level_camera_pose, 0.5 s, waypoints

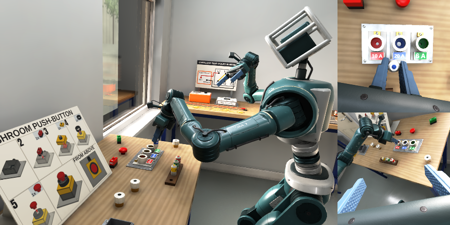R 293 150 1239, -68 56 -47, -35 32 88, 110. L -31 392 1036, -33 93 16, 43 0 90, 21. Base. Camera 506, 1 25 97, 100 -6 0
R573537560432556453465532588110 L492598509467593516543500590021 B500500500

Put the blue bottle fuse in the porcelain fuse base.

L490599514467593517546500589012
